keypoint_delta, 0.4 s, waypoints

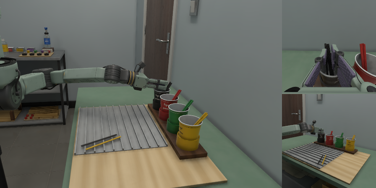R 116 310 983, 95 22 23, 24 0 -97, 13. Base. Camera 455, 1 35 94, 100 -4 0

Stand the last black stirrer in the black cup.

R488482491495514497494513506 B500500500
